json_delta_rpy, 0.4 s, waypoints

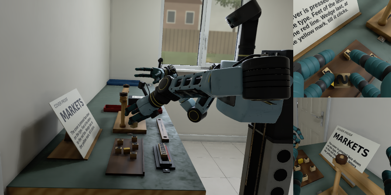R 453 -280 283, 67 74 -7, 74 -65 19, 112, tips 19 -66 131, 19 66 131, -19 66 131, -19 -66 131. L 509 92 157, 56 -55 -62, -70 -71 -1, 19, tips 19 17 131, 19 -18 131, -19 -18 132, -19 19 132. Base. Camera 496 932 403, -4 -98 -19, -100 3 5

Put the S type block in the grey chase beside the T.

{"left": {"position": {"x": -17.7, "y": 20.1, "z": 6.7}, "rotation": {"roll": -0.4, "pitch": -0.5, "yaw": 22.1}, "thumb": {"thumb_x": 0.0, "thumb_y": 0.0, "thumb_z": 0.4}, "index": {"index_x": 0.0, "index_y": -0.2, "index_z": 0.1}, "middle": {"middle_x": 0.0, "middle_y": 4.0, "middle_z": -2.0}, "ring": {"ring_x": 0.0, "ring_y": -4.5, "ring_z": -2.0}}, "base": {"forward": -0.1, "left": -0.1, "turn_left": 0.0}}
